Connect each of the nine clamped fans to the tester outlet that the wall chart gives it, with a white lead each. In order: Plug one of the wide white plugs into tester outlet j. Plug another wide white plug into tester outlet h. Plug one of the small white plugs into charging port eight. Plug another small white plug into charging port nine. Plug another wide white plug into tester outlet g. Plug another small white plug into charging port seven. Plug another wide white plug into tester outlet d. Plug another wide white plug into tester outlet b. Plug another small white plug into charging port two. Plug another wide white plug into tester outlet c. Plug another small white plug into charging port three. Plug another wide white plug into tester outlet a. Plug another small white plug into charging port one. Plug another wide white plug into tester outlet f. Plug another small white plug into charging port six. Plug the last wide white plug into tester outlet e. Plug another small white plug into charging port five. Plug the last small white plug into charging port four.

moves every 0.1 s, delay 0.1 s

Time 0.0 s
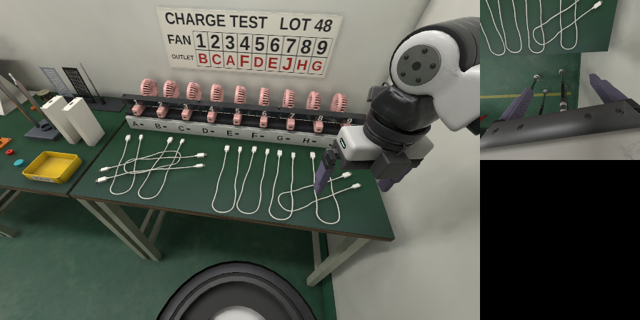C549 R550581306500600501600500504110e582548225

hold
B501503500
B503510500
B506519500
B509527500
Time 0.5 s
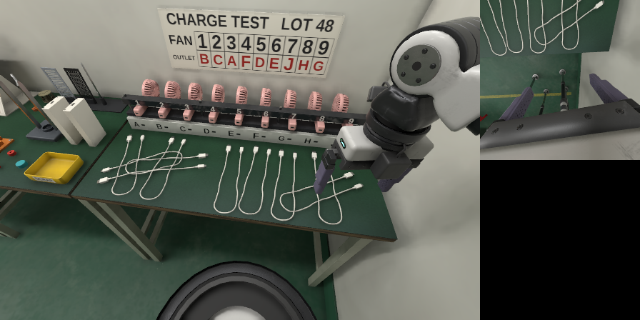C549 R550581306500600501600500504110e582548225

B510533499
B511535499
B510534500
B509529500
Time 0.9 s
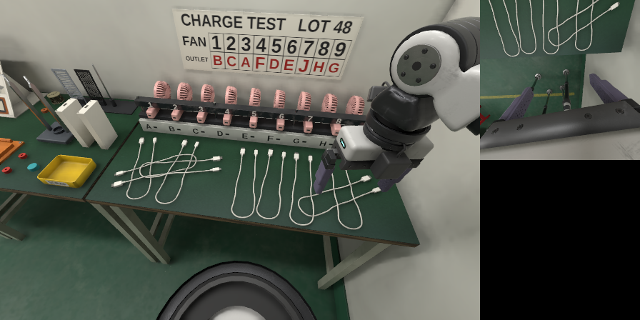C549 R550581306500600501600500504110e584548224

B507522500
B504512500
hold
hold
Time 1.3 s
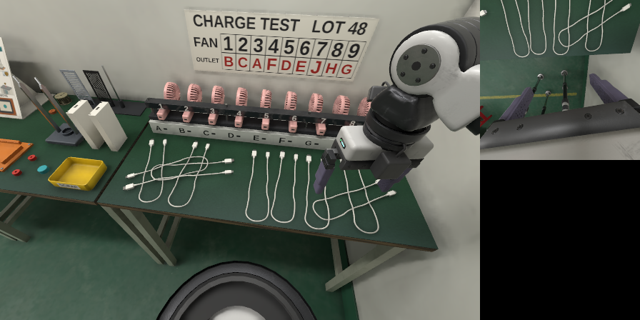C549 R551581306500600501600500504110e582548224

hold
hold
hold
hold
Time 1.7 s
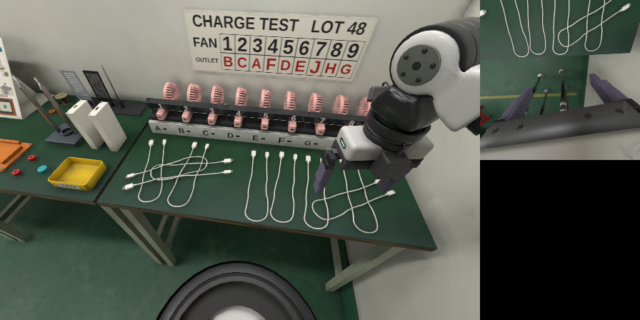C549 R550581306500600501600500504110e582548225

hold
R501502504501501500500
R503506513504502500500e500499502
R507513526508504501500e500499503
R512519539512507500500e501499505
R517524548515508500500e502499507
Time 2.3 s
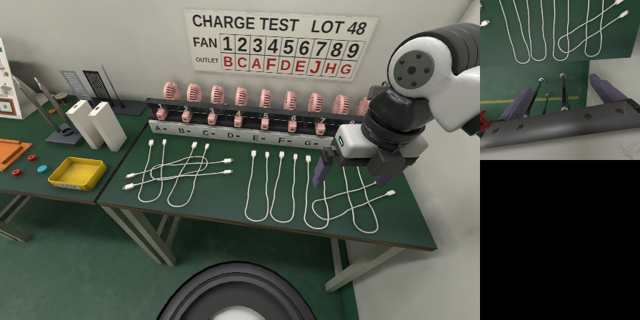C549 R552584311499600506600501500110e582548226

R521527553517508499500e502498508
R524527554519507498500e502500507
R524526550519505498500e501499506
R523522542517503497500e501500505
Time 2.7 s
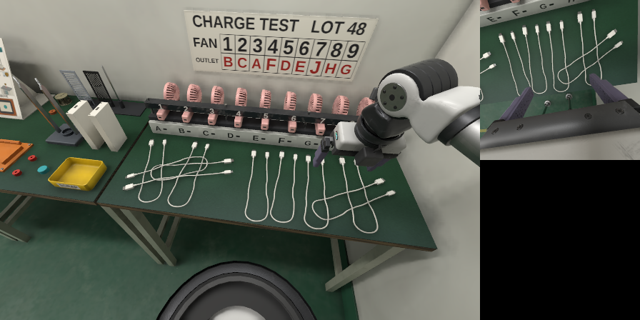C549 R560595333502596529599501489110e583547230

R519518533514502497500e501500504
R514513523511501498500e500499502
R508507513507501499500e500499500
R504502505
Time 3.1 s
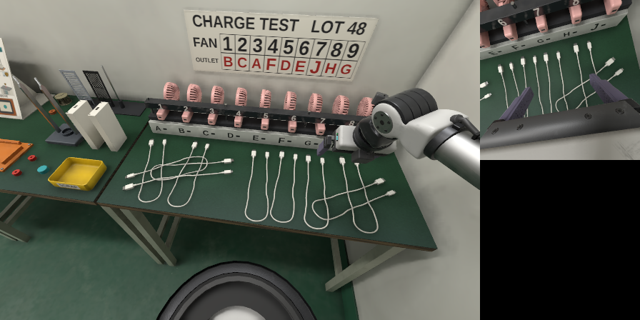C549 R568603347506588547599500486110e583547232

hold
hold
hold
R503491500500502500500e501504500
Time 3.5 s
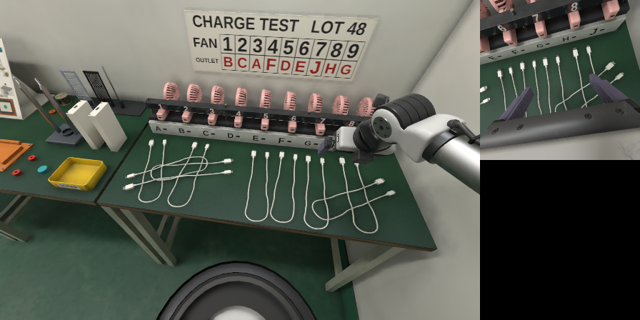C549 R569603349507587549599500485110e583547232

R508486501500507500500e502506502
R520499501500516500500e502504504
R531518501500524499460e501499508
R537530501500529499460e502499512
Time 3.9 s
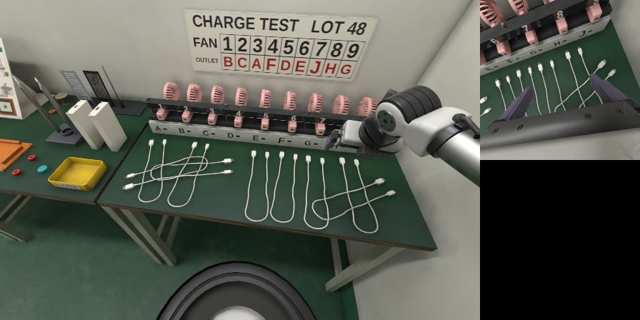C549 R573601349512587548597501474110e584549233

R539533501500532500460e503500517
R541534500501533500500e504503521
R540534499500533499500e505507524
R536531499500530499460e505510525
